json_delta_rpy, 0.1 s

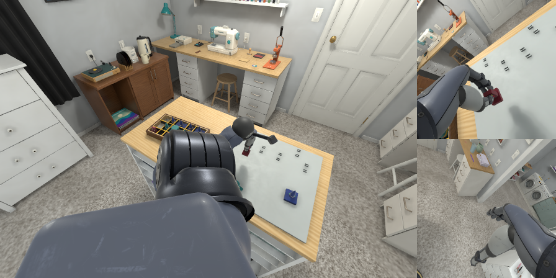R 496 -113 1293, 0 0 -100, 100 0 0, 96, tips 15 -12 123, 21 106 124, 4 106 125, -13 107 122, -28 104 102. L 332 532 973, 0 0 -100, -63 -78 0, 7, tips 15 -35 124, 24 -58 126, 6 -58 125, -10 -42 56, -22 -42 51. Base. Head 79 46. Camera 65 79 1541, 13 68 -72, 98 -19 0

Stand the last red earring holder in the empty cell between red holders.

{"left": {"position": {"x": -22.3, "y": 15.1, "z": -0.2}, "grip": 0.00}}
